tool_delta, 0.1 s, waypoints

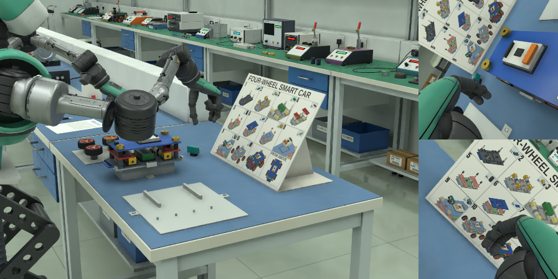R -19 410 1694, 0 100 -1, 79 1 61, 46, tips 15 17 124, 24 78 125, 6 77 126, -10 40 66, -22 39 59. L -281 450 1821, 1 99 11, -100 1 0, 84, tips 15 3 124, 24 -96 125, 7 -96 126, -10 -40 66, -22 -39 59. Base. Camera 583, 0 27 96, 100 1 0

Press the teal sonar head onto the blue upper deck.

R577540538499500486501t500500500i500500501m500499500r500500500l500500500 L418539533508485539499t500500500i500500500m500500500r500500500l500500500 B500501500
